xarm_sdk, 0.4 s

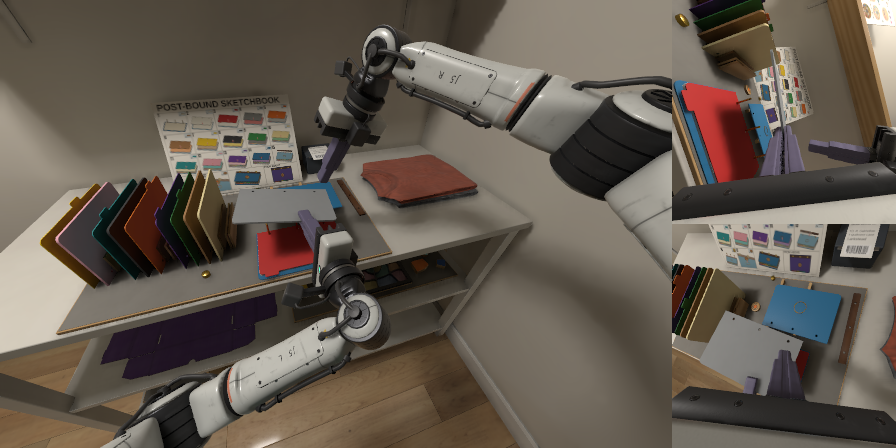R 626 -11 177, 20 40 -89, 37 -87 -31, 0. L 535 35 127, 94 35 -4, 9 -12 99, 3. Base. Camera 154 -6 438, 75 -5 -66, -7 -100 0
right.set_servo_cartesian([625.6, -11.4, 176.8, -161.0, -18.9, 16.8])
right.set_gripper_position(0)
left.set_servo_cartesian([535.4, 35.1, 126.8, 92.3, -8.5, 110.2])
left.set_gripper_position(21)
base.move(0.0, 0.0, 0.0)

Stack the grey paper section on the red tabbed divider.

right.set_servo_cartesian([625.5, -11.3, 176.8, -161.0, -19.0, 16.8])
right.set_gripper_position(1)
left.set_servo_cartesian([519.1, 9.0, 89.4, 97.6, -1.9, 114.5])
left.set_gripper_position(3)
base.move(-0.2, 0.1, 0.0)
